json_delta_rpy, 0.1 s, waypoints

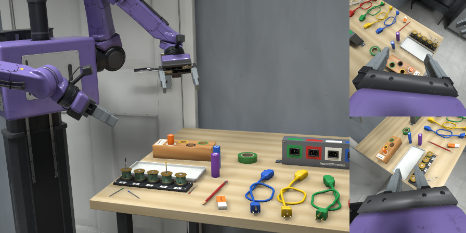R 496 10 972, 20 78 -59, 97 -26 -2, 36. L 440 300 1018, 69 -36 -63, -49 -87 -3, 94. Camera 1689 -614 1298, -79 56 -24, 59 81 -4

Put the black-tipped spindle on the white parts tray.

{"right": {"position": {"x": 12.8, "y": 20.4, "z": -95.5}, "rotation": {"roll": 1.0, "pitch": -1.1, "yaw": 2.9}}, "left": {"position": {"x": -0.2, "y": -0.3, "z": 0.3}, "rotation": {"roll": -0.1, "pitch": 0.0, "yaw": -0.1}}}
